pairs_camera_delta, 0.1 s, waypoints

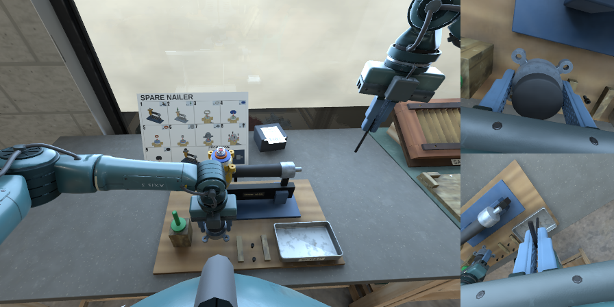R 304 -62 424, -1 74 67, 94 23 -25, 4. L -41 205 548, 0 74 68, 100 -3 3, 61. Base. Head -3 42. Camera 593, 0 -74 -67

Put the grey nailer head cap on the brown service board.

R: position x=+0 y=+0 z=+0 grip=-4 | L: position x=+0 y=+32 z=+29 rotation rx=+0.3 ry=+0.3 rz=-0.4 grip=-5 | base forward=+0 left=+0 turn_left=+0.0 | head pan=-0.2 tilt=+0.0
